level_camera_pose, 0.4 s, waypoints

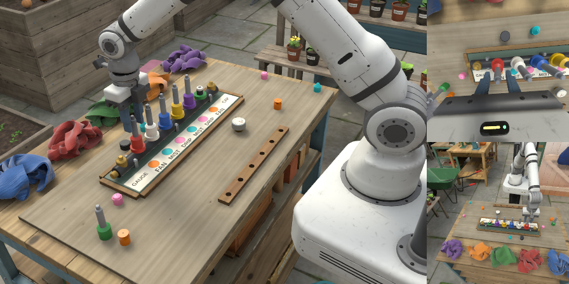R -224 610 892, 0 100 0, 52 0 85, 34. Base. Camera 752, -2 61 80, 100 4 0
R444653473500600500552500585034 B500500500

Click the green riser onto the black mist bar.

R444650473500600500552500585034
